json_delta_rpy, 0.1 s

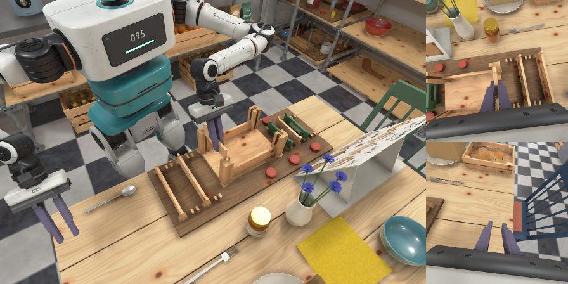R 331 -448 125, 56 -15 -82, -26 -97 0, 27. L 438 39 158, 33 -9 -94, -27 -96 0, 8. Base. Camera 774 -357 801, -43 47 -77, 73 68 1

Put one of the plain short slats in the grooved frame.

{"left": {"position": {"x": 0.0, "y": 0.0, "z": -14.2}, "grip": 0.00}}
